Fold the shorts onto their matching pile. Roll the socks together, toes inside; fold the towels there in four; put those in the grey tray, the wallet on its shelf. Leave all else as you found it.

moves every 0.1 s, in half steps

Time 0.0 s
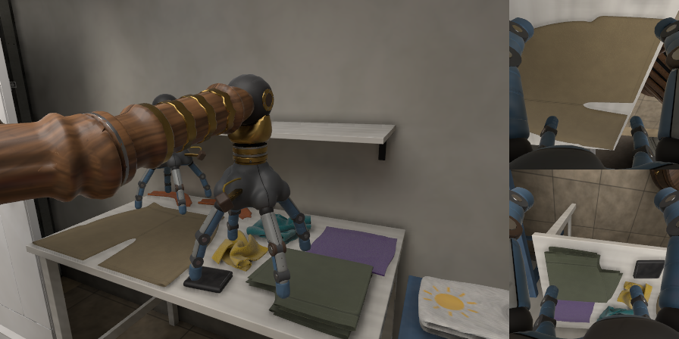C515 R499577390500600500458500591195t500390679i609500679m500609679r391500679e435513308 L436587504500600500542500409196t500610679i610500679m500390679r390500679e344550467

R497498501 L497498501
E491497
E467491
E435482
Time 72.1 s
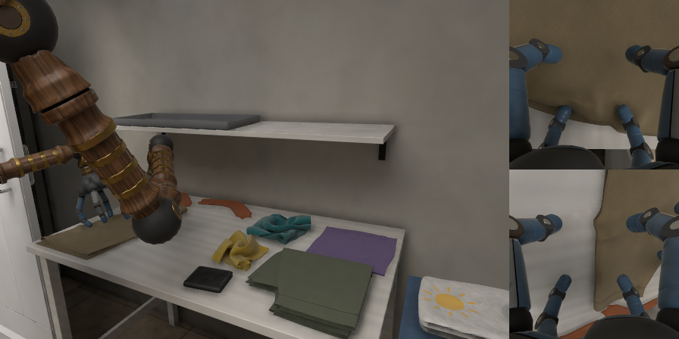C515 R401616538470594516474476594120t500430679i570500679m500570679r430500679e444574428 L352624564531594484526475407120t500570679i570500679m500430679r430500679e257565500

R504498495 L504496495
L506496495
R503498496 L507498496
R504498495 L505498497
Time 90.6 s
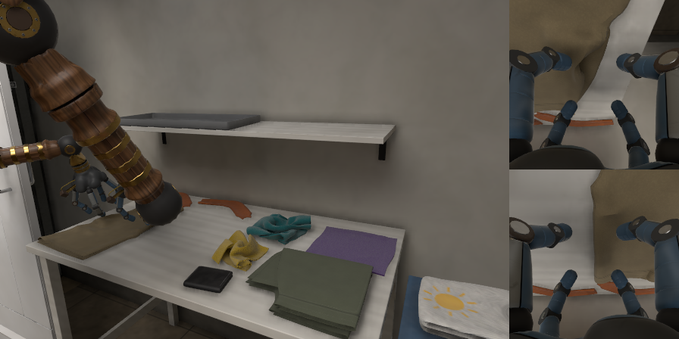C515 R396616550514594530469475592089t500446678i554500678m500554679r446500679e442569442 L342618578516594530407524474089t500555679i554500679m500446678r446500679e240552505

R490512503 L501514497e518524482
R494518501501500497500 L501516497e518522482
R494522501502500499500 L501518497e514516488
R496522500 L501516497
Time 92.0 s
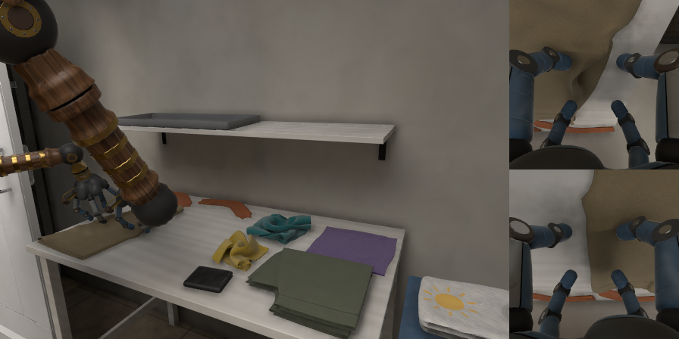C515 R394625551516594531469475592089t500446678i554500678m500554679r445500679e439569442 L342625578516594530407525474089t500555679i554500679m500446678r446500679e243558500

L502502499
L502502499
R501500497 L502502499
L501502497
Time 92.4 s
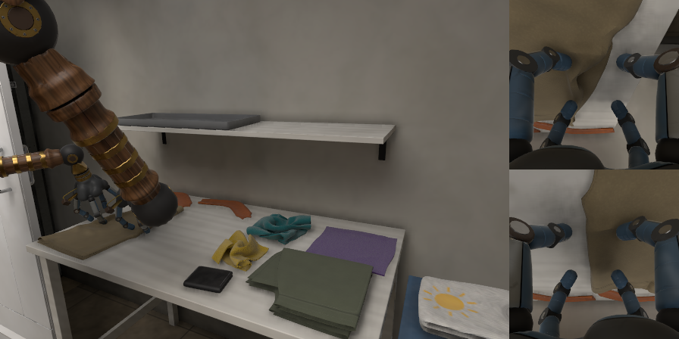C515 R394625551516594531469475592089t500446678i554500678m500554679r445500679e439569443 L342626578516594530407524474089t500555679i554500679m500446678r446500679e243558500

R501500497 L501502497
R502500499 L502502499
L502502499
R502500499 L502502499
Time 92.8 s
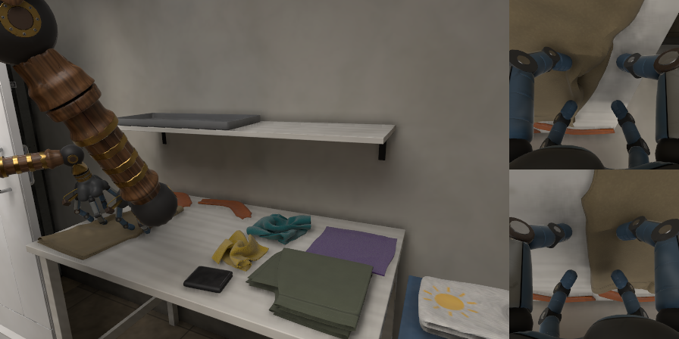C515 R394625552516594531469475592089t500446678i554500678m500554679r445500679e439569443 L342627578516594530407524474089t500555679i554500679m500446678r446500679e244558500

R501502497
L502502499i502500500
hold
L500502500i503500501
hold
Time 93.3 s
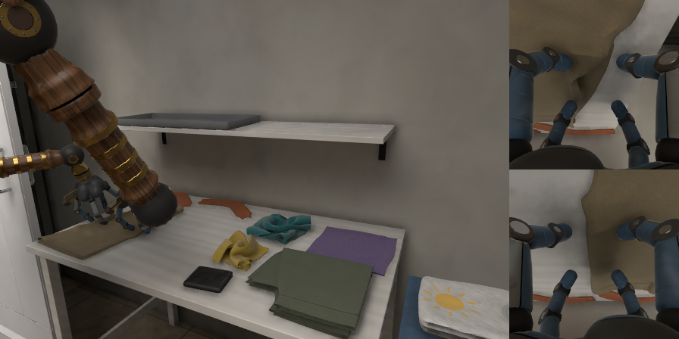C515 R394626552516594531469475592089t500446678i554500678m500554679r445500679e439570443 L342627578516594530407524474089t500555679i554500678m500446678r446500679e244558500

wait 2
R502500499 Li503500502
hold
L500504500i504500502
R500500500
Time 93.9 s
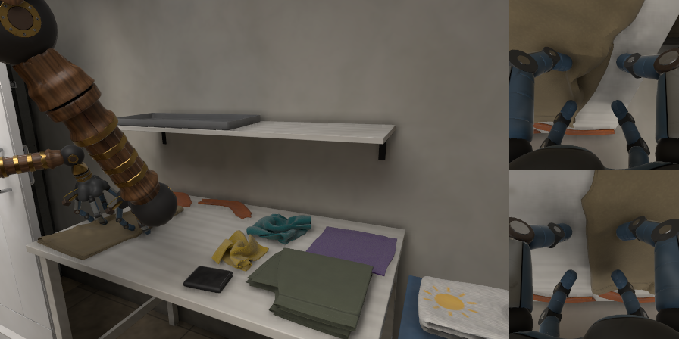C515 R394626552516594531469475592089t500446678i554500678m500554679r445500679e439569443 L342627578517594530407525474089t500555679i554500679m500446678r446500679e244558500

L500502500
R501500497 Li505501502
hold
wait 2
R502500499
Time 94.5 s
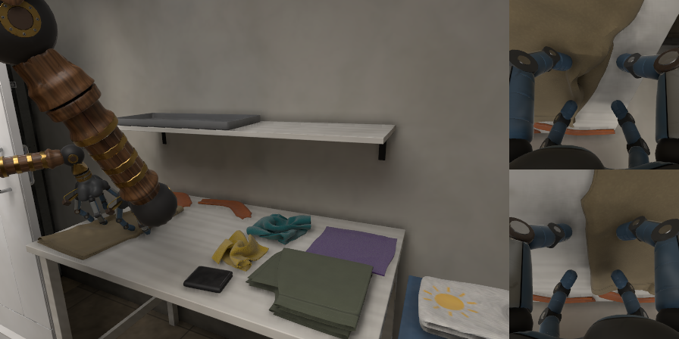C515 R394626552516594531469475592089t500446678i554500678m500554679r445500679e439569443 L342627579517594529407525474089t500555679i554500679m500446678r446500679e244558500

hold
Li505500501
R502500499
hold
Li505500501
R501500497
Ri501500501
Li506500502
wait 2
R499500498t500505500i495500500m500495500r505500500 L501504497t500495500i496500501m500505500r505500500
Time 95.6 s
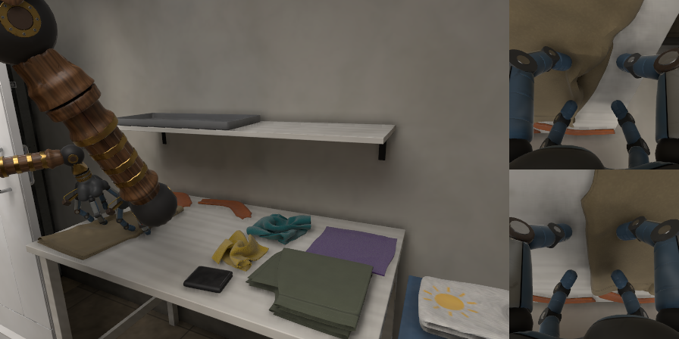C515 R394627552516594531469475592089t500446678i554500679m500554679r445500679e439570443 L342627579517594530407525474089t500555679i555500679m500446678r446500679e244558500

R496502497t500510500i489500500m500489500r511500500 L502504495t500489500i490500500m500510500r511500500
R496502497t500511500i488500500m500489500r511500500 L502504495t500488500i488500500m500511500r512500500
R498500496t500511500i488500500m500489500r511500500 L502504495t500488500i488500500m500511500r512500500
R497500495t500511500i488499500m500488500r511500500 L501502493t500488500i489501500m500511500r512500500
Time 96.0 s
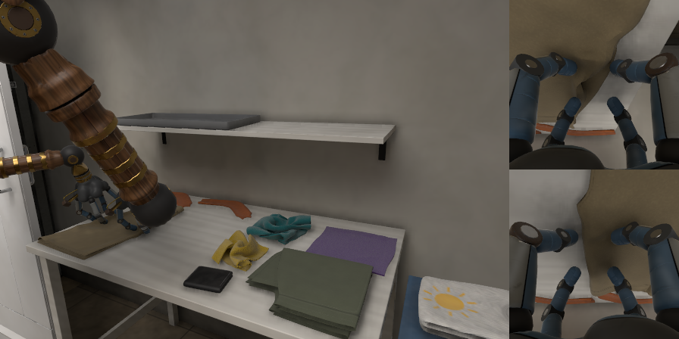C515 R393627552516594531469475592066t500458679i543501679m500543679r457500679e439570443 L343627578516594530407525474065t500542679i543499679m500457679r458500679e244558499

R495500496t500511500i488499500m500488500r512500500 L501502493t500488500i488501500m500511500r512500500
R495500496t500511500i487500500m500488500r512500500 L501502493t500488500i488501500m500512500r512500500
R495500496t500510500i489500500m500489500r512500500 L501502493t500495500i488501500m500512500r511500500
R495502496t500511495i482500491m500483492r517500492 L502502495t500495500i494501500m500505500r505500500
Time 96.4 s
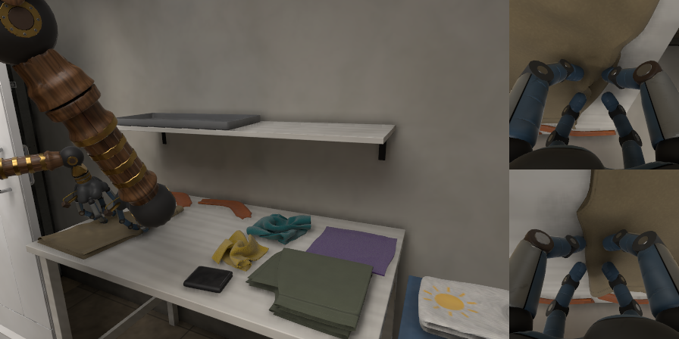C515 R392627551516594531469475592038t500472679i529500680m500529679r470500679e438570442 L343628576516594530407525474038t500528679i531499679m500470679r471500679e244559499

R495502496t500523487i466500479m500466480r533500480 L502502495i494501500m500505500r504500500
R495504496t500527483i461500473m500462473r538500474 L502504495501500502500t500488495i484501492m501516492r516500492
R496504497t500520488i473499481m500473482r526500482 L502504495t500479488i470501482m501530482r530500482
R498504496t500514492i478499486m501480487r516502490 L500502496t500480488i471502482m500529482r529500482
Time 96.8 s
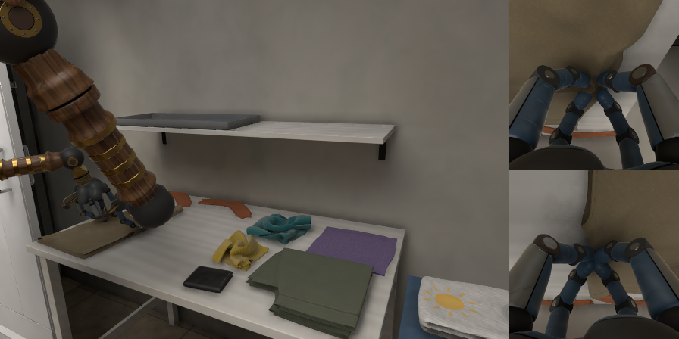C515 R391628551516594531469475592003t500486672i510501670m499510669r493498667e437570442 L343629576516594530406524474012t500517675i516498673m500486673r488500672e244559498

R498504496t500512493i481499488m501483489r513502492 L501500493t500491495i487502493m500512493r511500494
R497504495t500509495i485499491m501486492r510502495 L501502493t500496498i493500497m501505498r505501498
R495502496t500506497i489499494m501490495r506502498 L501504493t500498500i497500499m501502500r502501500
R495502496t500503499i494499498m501495498r501502501 L501506493t500500501i499500500m501499501r499501501
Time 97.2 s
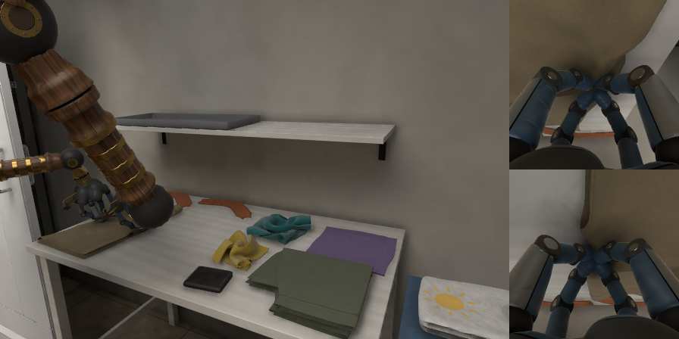C515 R390629551516594531469475592005t500486673i510501671m499511671r493498669e437570442 L343629575516594530406524474009t500516674i515500673m499487672r489500672e244560498

R495502496t500501500i498499500m501499500r497502502 L503506494t500502501i502500502m501497502r497500502
R495502496t500499502i501499502m501502502r494502504 L503506494t500502502i503501503m501496503r496500503
R495504496t500498502i503499503m501504503r492502505 L503506492t500503502i505501503m501495503r495500503
Rt500497502i504499503m501504503r492502505 L503506492t500504503i506501504m501495503r495500503
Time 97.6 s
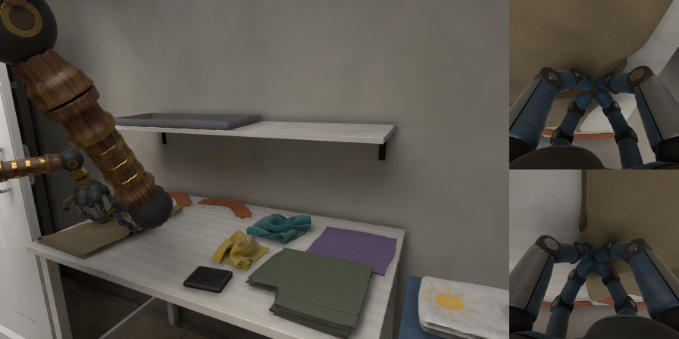C515 R389630550516594531469475592009t500484675i512501674m499513674r488499673e436571442 L343630574516594531406524474013t500516675i515499674m499483675r485500675e244560497

R495504496t500497502i504499503m501504503r494501504 L503506492
Ri504499502m500504502r495501503 Li507501504r497500502
Rt500496502i505499502m500503502r496500502 L502506495m501498501
Ri505499502m500503501r496500502 Lt500505503
Rt500496502m500502501
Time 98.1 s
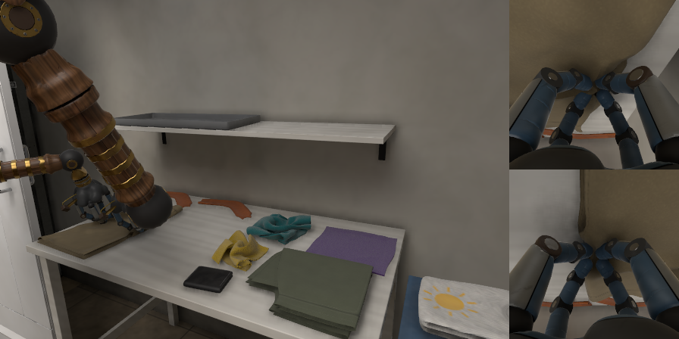C515 R389630550516594531469475592016t500483676i515501676m500519677r483500676e436571442 L343630573516594531406524474017t500516676i515499674m500480677r481500678e244560497

Rm500502501r496500502 Li508501505
Rt500496503i504499503 Lm500499501
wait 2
Rt500491503i509499503m500506501r491500503 L501504497t500510504i513501505m500494502r494500502
R503500496t500474505i527499505m500523503r475500505 L501502497t500527505i529501506m500478502r477500503
R503498496t500461503i543499503m500539501r460500502 L499500498t500540504i544501505m500462501r461500502
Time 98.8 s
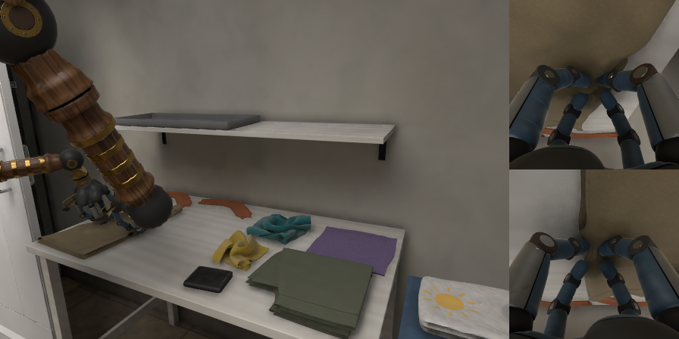C515 R389629550516594531469475592042t500471678i525501678m500533680r468500680e436571442 L344629573516594531406524474039t500525676i524499675m500467680r468500680e244560497

R503498496t500461501i544499502m500538500r462500500 L497498499t500542503i545501504m500463500r462500500
R503500496t500466500i541498500 L496502502t500541501i543500502
R503502496t500470499i535498499 L495504503t500537500i539500501
R503504496t500476499i530497499 L496506500t500532500i536500501
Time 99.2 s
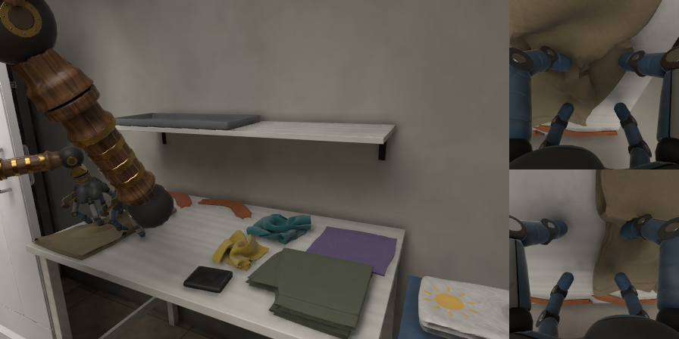C515 R390627550516594531469475592109t500435677i563502676m500564679r436500679e437570443 L343627574516594530406524474105t500561676i557500675m500436679r436500680e244559498

R504504495t500482500i524497500 L496506502t500526501i531500501
R504504495t500489501 L495506503t500521501i528499501
R504504495t500495502i513497502 L496506502t500508502i511500503m500503499r503500499
R505502497t500498502i509496502 L498506501t500488502i487501502m500515497r515500497
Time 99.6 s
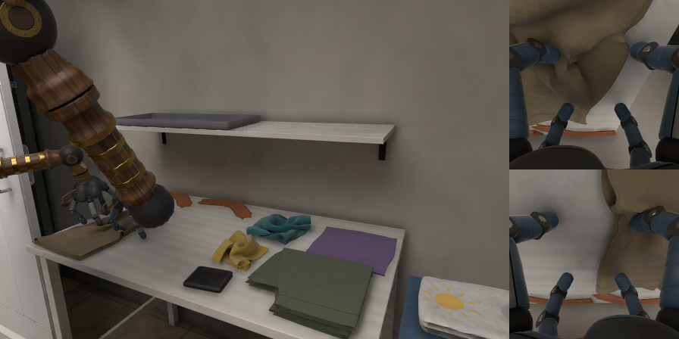C515 R391626550515594530469476592121t500424678i574501677m500565679r436500679e437570442 L342627575515594529406523474118t500575677i570498677m500437679r437500679e244559498

R505502497t500501502i506496502 L498504501t500471498i465501495m500531491r532500491
R505502497t500504501i503496502 L498504505t500460492i450502486m500543484r544500484
R507502496t500506501i501496502 L498498505t500469492i459501487m500534487
R507500496t500508500i498496502 L499494503t500484496i481500495m500516496r516500496
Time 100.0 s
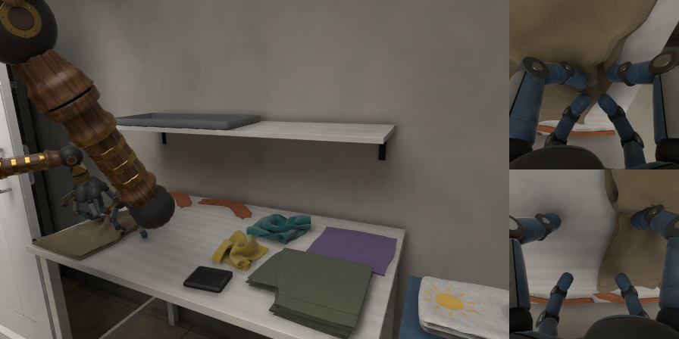C515 R392626550515594530469475592116t500429679i576501679m500565679r436500679e438570442 L342627576516594530406524474035t500534671i522500666m500480665r480500664e243559498

R507500496t500507500i495496502 L497492504t500497502i500500505m500499506r498500506
R508500498i493496502 L497494504t500504505i510500509m500490509r490500510
R510498497t500503500i493497501 L497494504t500518507i529500511m500470511r469500511
Ri493498500 Lt500522506i531500508m500468508r467500508
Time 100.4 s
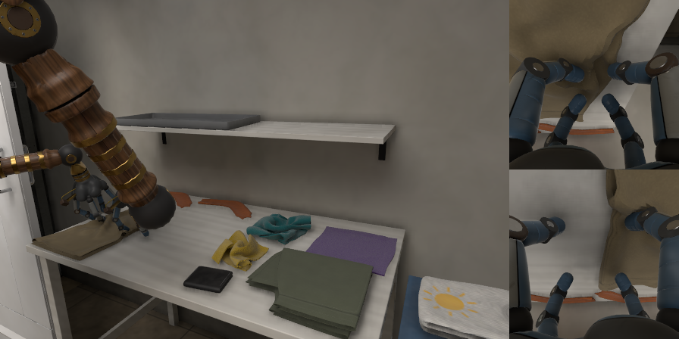C515 R393625550515594531469475592110t500435679i569498680m500565679r436500679e438570441 L341626577516594530406524474062t500544677i538500677m500462676r462500677e243558499

Ri494499500 L500498500t500523503i530500504m500469504r469500504
Ri495500499 Lt500517501i526500501m500479501r479500501
Li521500500
Ri497501499 Lt500504500i516500499
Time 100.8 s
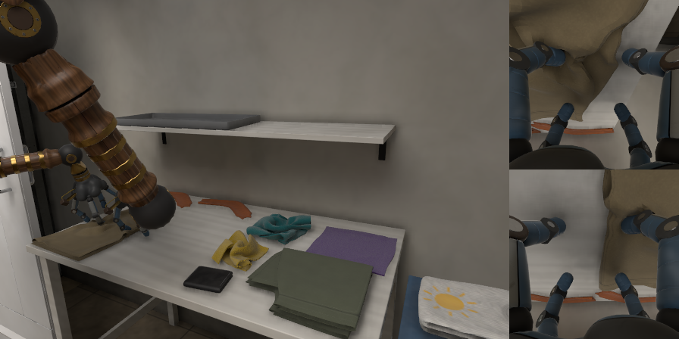C515 R393625550516594531469475592110t500435679i564498679m500565679r436500679e438570441 L341626577516594530406524474107t500564679i564500679m500437679r437500679e243558499

R502498499i499501499 L501498497
R504490495i499502499 L498490496i507501500
R507478492i501502500 L494478497
R510464488i502501500 L487464498i501501501
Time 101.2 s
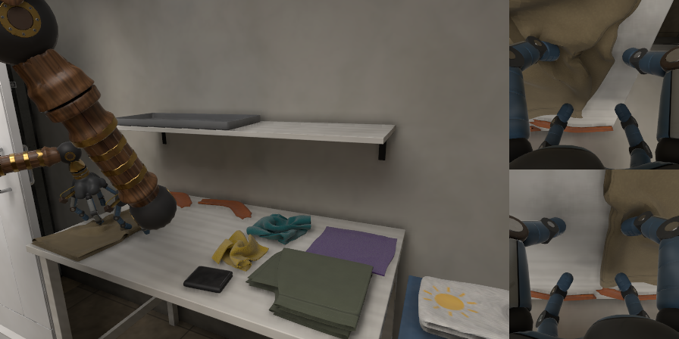C515 R394622549516594531469475592110t500435679i563500679m500565679r436500679e439571441 L340623577516594530406524474110t500565679i574500678m500435679r435500679e242558499

R510454484 L482454496i494500501
R505454475503500501500e511500492 L477452490502500499500i491500501
R499460469504500503500 L476456481503500496500
R493468461506498503500 L474464468502502495500
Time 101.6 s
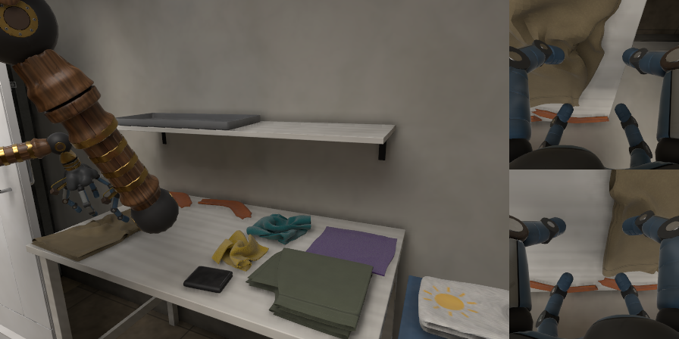C515 R395613544514593533468472591110t500435679i564500679m500565679r436500679e441571437 L335613574518593532407526475110t500565679i566500679m500435679r435500679e236555496

R486474456507498505500 L472472460501502493500
R481480451507498505500 L472478456503500492500e459490456
R480484449505500504500 L473484453501500493500
R480488449504500503500 L473486453500502496500
